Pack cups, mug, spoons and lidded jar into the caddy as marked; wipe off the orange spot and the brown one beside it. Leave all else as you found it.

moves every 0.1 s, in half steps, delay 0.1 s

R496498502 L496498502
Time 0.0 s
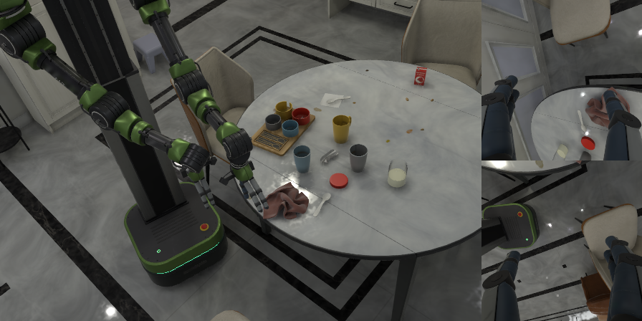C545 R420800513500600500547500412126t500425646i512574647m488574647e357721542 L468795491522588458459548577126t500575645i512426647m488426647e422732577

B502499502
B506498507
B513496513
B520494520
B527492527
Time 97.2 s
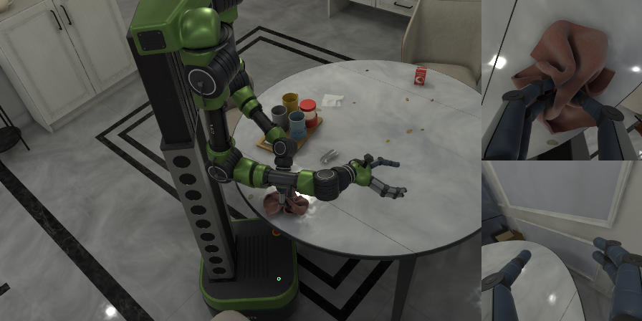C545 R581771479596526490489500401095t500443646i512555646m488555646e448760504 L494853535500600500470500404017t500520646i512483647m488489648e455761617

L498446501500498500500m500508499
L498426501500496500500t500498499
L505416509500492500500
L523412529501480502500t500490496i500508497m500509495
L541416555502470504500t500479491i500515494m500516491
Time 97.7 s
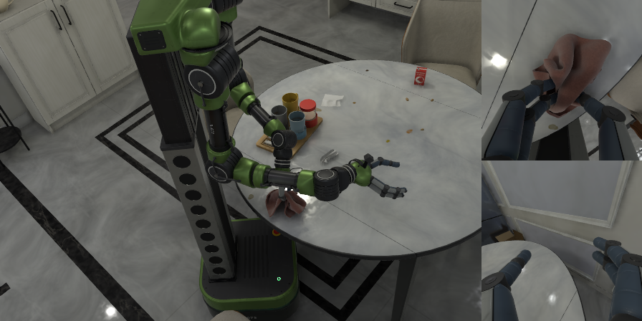C545 R581771479596526490489500401095t500443646i512555646m488555646e448760504 L494841536500600500473500404017t500522646i512483647m488493648e453760621

L561424578502464504500t500471486i500521491m500523487
L572434595502466504500t500472487
L580442604502468504500
L583446610502470504500
L585452613502472504500t500475488
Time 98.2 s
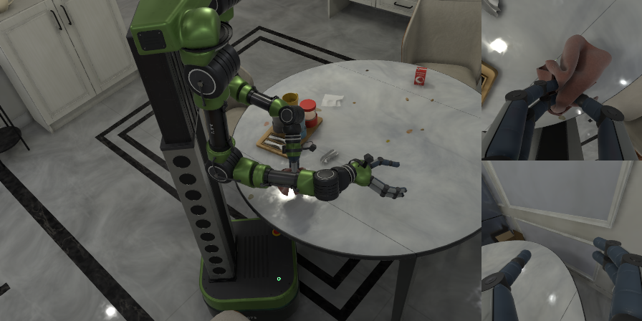C545 R581771479596526490489500401095t500443646i512555646m488555646e448760504 L507826552497600499496499400008t500517644i512489645m488495647e444759624

L585456613501472502500
L586460615501474502500
L587464617501474502500
L588468619501474502500
L586472619502472504500
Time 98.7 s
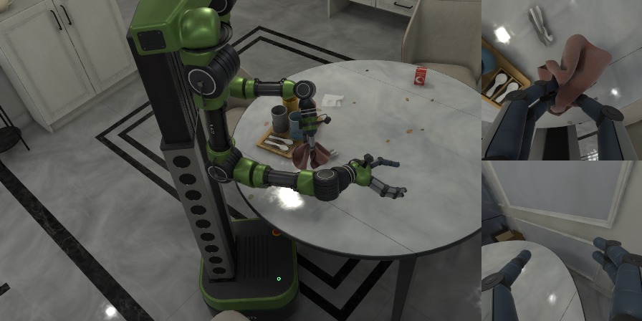C545 R581771479596526490489500401095t500443646i512555646m488555646e448760504 L525818575495600498514499401008t500516644i512489645m488495647e441759616

L586476619502472504500
L585480622502474504500
L583486623501474502500
L582490626501474502500i500517492
L579494628501474502500
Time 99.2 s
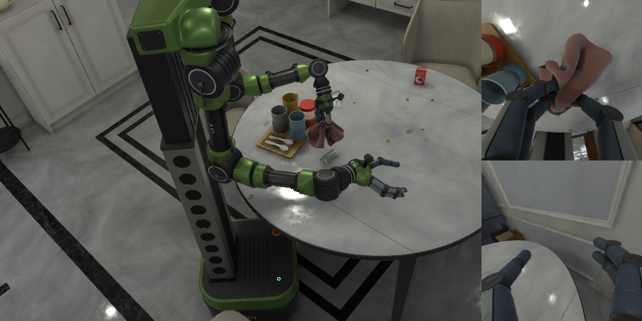C545 R581771479596526490489500401095t500443646i512555646m488555646e448760504 L542814599493600497533499405007t500516644i512489645m488495647e453761610

L575498630501474502500
L570502633501472502500
L565504635501472502500
L555506639501472502500
L545508642501472502500
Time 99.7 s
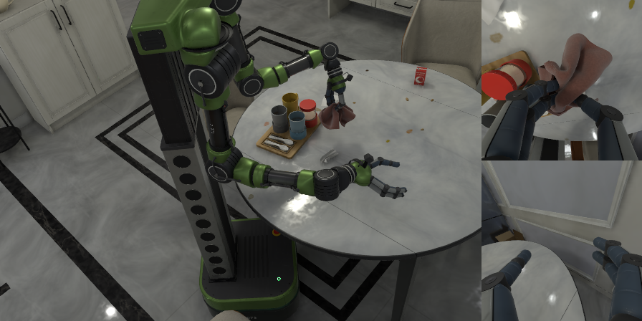C545 R581771479596526490489500401095t500443646i512555646m488555646e448760504 L557814626492600495550499413007t500516644i512490645m488495647e470760614

L530510643499470503500
L516512646499470503500
L498512647499470503500i500516493
L482514647499470503500
L466514642501468502500
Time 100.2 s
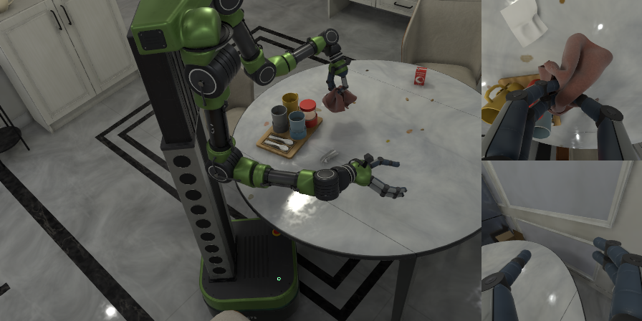C545 R581771479596526490489500401095t500443646i512555646m488555646e448760504 L562817655491599491566500425006t500516644i512490645m488495647e482757625

L451516636499468503500
L434518630499468503500
L421520623498468501500
L407522613498466501500
L395522600498466501500
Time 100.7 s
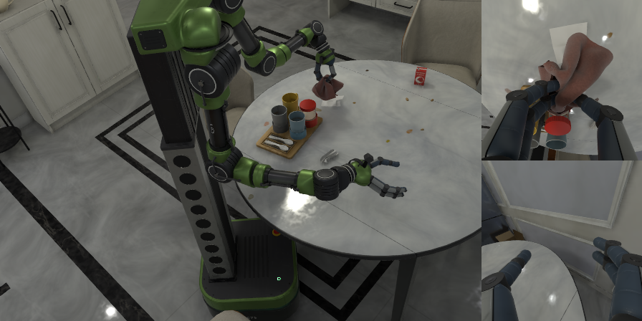C545 R581771479596526490489500401095t500443646i512555646m488555646e448760504 L551821682492599488581500441006t500516644i512490645m488495647e484754636

L384524584499466503500
L373526565499466503500
L365530540497464504500
L359530518496464502500
L356532492496464502500
